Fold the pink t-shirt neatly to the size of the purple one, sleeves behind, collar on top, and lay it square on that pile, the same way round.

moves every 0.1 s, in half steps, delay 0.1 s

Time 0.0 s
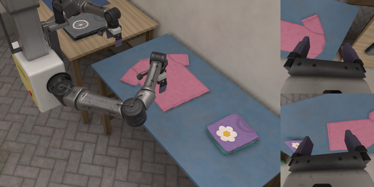C546 R524780531500600500442500582094e496747456 L461773622500600500442500581094e395739669

hold
R511498495500504500500
R526494487501508498500
R544490479501514496500
R554488474502518494500
R561486472502522494500
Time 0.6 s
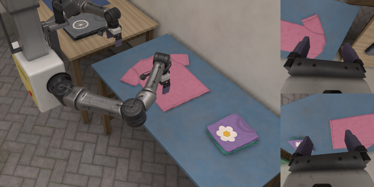C546 R530779528502600500448501585094e496747455 L461773622500600500442500581094e395739669

R568486469502524494500
R572484467502524494500
R576484465502524494500
R576484465503526492500
R576484465503526492500e504488512
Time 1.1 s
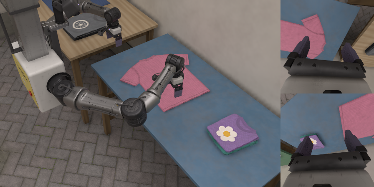C546 R548775520507600501467501595094e496747456 L461773622500600500442500581094e395739669

R574484466503524492500e506482519
R573482465500524493500e507488522
R569484467500524493500e509492526
R564486471502522494500
R557488474502518494500
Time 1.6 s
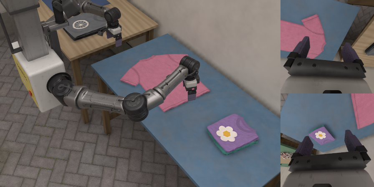C546 R567771510513599501489501599094e498744461 L461773622500600500442500581094e395739669

R546490479502516494500
R532494486501512496500
R515496493
hold
R500500500
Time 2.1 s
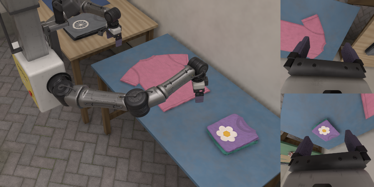C546 R575769506516599500499500600094e500743466 L461773622500600500442500581094e395739668

R499500502500500500460 L500500500500500500460
R498504503500496500460 L501504498500502500460
R494510508499490502460 L502508497500508500460
R492516509497486501500 L502514497500512500460
R490518510497482501500 L505516496500514500462
R489520512499480502460 L505518496500514500500
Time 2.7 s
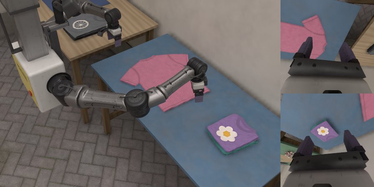C546 R574770508515599500494501600084e500743466 L461774622500600500446500584074e395740668

R488520514499480502467 L506518495500516500500
R487520515500480500500 L505520496500518500500
R487522515499478502500 L506522495500518500500
R484526516499476502500 L506524495500518500500
R484526516497474501500 L506522495500520500500
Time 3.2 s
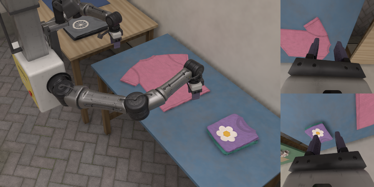C546 R571776511514599502475502597042e499746464 L463779621500600500459500591045e397743668

R484526516497474501500 L506522495500520500500
R485526519499472502500e497504493 L507524493500522500500
R484528520499472502500 L507528493500522500500
R485528519497472501500 L507528493500522500500
R482530519496470502500 L507528493500524500500
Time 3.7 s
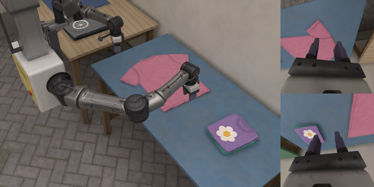C546 R567782516513599504453503588042e499748462 L465786619500600500476500597045e399747667

R481530521499470502500 L507528493500524500500
R481530521499470502500 L508528491500524500500
R482532519497468501500 L510528492500524500500
R482532519496468502500 L508530491500526500500
R481532521498468503500 L507530493500526500500
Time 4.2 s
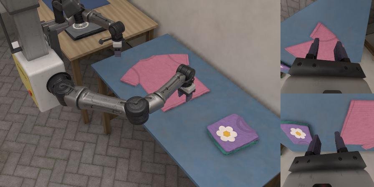C546 R563790521511599504430504572042e499751462 L467793617500600500498500600045e402751666

R480532522499468502500 L509530494500526500500
R480532522497468501500 L509530494500526500500
R481532521497468501500 L508530491500526500500
R481532521497468501500e503502507 L508530491500526500500
R481532521499466502500 L508530491500526500500e506508495
